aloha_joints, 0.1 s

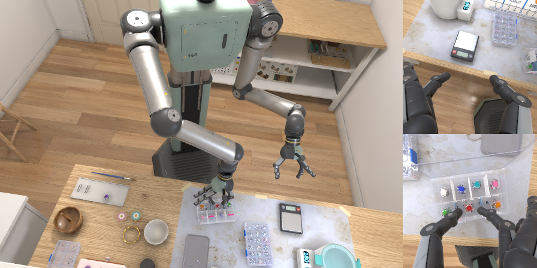R joints 75 -2 -120 73 -63 -28 -90, 540 -9 53, 34 -16 -93, -21 -97 9, 28, tips 0 -23 145, 23 101 130, 0 22 147, -23 99 133. L joints -1 -7 34 113 -68 -68 116, 521 301 148, 59 -11 -80, -17 -98 0, 75, tips 0 48 145, 23 -102 130, 0 -45 146, -23 -102 130. Torso joints 840. Base. Camera 910 -250 1159, -54 19 -82, 23 97 7
[-0.012, -0.121, 0.586, 1.979, -1.187, -1.195, 2.032, 0.60, 0.000, 0.048, 0.145, 0.023, -0.102, 0.130, 0.000, -0.045, 0.146, -0.023, -0.102, 0.130, 1.304, -0.032, -2.087, 1.273, -1.098, -0.495, -1.574, 0.22, 0.000, -0.023, 0.145, 0.023, 0.101, 0.130, 0.000, 0.022, 0.147, -0.023, 0.099, 0.133, 0.840, 0.000, 0.000, 0.000]

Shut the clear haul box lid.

[-0.012, -0.121, 0.585, 1.980, -1.187, -1.196, 2.032, 0.60, 0.000, 0.047, 0.145, 0.023, -0.103, 0.129, 0.000, -0.045, 0.146, -0.023, -0.103, 0.129, 1.352, 0.001, -2.068, 1.381, -1.117, -0.515, -1.556, 0.14, 0.000, -0.018, 0.145, 0.023, 0.102, 0.129, 0.000, 0.016, 0.147, -0.023, 0.102, 0.130, 0.840, 0.000, 0.000, 0.000]
